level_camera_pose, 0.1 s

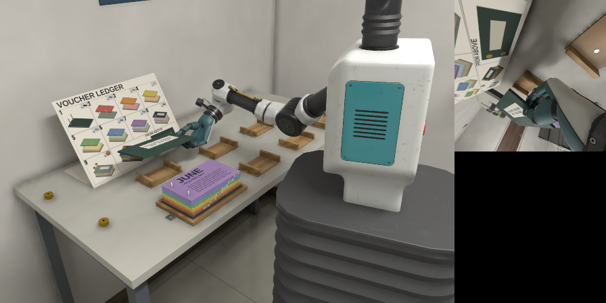R -178 540 1178, -68 -16 -72, -10 99 -12, 0, tips 16 37 124, 22 52 124, 5 51 123, -12 48 120, -27 54 109. Base. Camera 651, -1 45 89, 100 2 0
R456635544432484428490599488000t500500500i500500500m500500500r500500500l500500500 B500500500

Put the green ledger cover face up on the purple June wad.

R456634544432483429489599487000t504542476i497480490m500494498r501497499l500499500
